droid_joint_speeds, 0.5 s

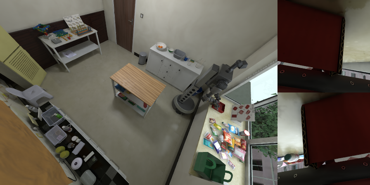R joints 0 2 -47 79 39 -32 12, 480 -78 655, 77 1 -64, -1 100 0, 9. L joints -7 0 -29 85 28 -29 3, 474 131 653, 76 1 -65, -1 100 -1, 8. Torso joints 771. Base. Camera -522 -1715 2180, -24 50 -83, 80 59 12

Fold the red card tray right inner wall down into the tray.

[0.02, -0.03, 0.02, -0.15, -0.04, 0.07, 0.07, 0.93, 0.02, 0.00, 0.01, -0.09, -0.04, 0.07, 0.04, 0.93, -0.001, 0.000, 0.000, 0.000]
